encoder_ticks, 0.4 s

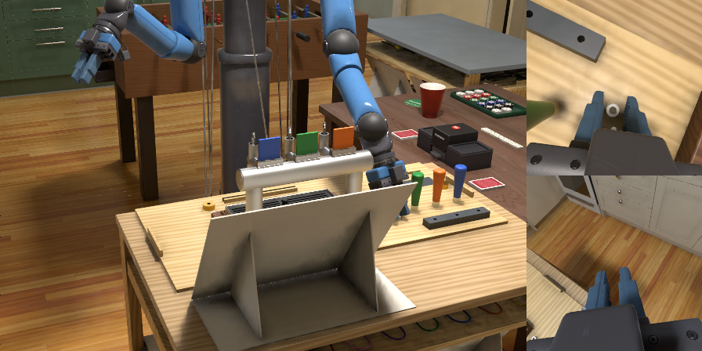R joints 43 -12 139 6 -78 -7, 392 -478 341, 63 -44 -64, -58 -81 0, 16. L joints 2 20 52 -18 -46 35, 630 280 30, 44 23 -87, 46 -89 0, 27. Torso joints 840. Base. Camera 2126 -322 838, -90 15 -41, 17 99 1
2543,1914,3632,2120,1164,1974,16,2066,2278,2639,1846,1524,2451,27,840,0,0,2048

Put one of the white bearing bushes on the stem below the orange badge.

2543,1914,3632,2120,1164,1974,16,2066,2278,2638,1846,1523,2452,0,840,0,0,2048
